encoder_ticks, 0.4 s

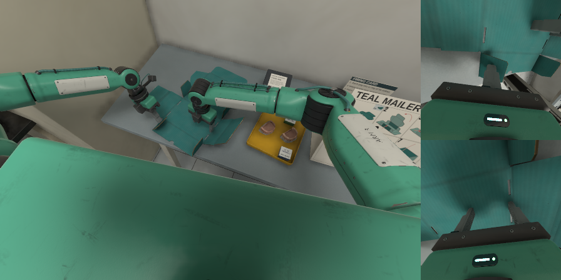R joints 68 -2 -100 74 70 -76 104, 518 135 15, 1 0 -100, -40 -92 0, 80. L joints 63 64 -92 100 97 -62 6, 485 325 44, -15 -36 -92, -36 -85 39, 0. Torso joints 716. Base. Camera 115 16 687, 44 9 -89, 21 -98 0
2819,2024,910,2891,2844,1184,3234,80,2765,2778,1004,3191,3156,1344,2118,0,716,0,0,2048

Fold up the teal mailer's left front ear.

2814,2021,906,2883,2841,1188,3234,80,2755,2750,978,3203,3112,1378,2167,0,716,0,0,2048
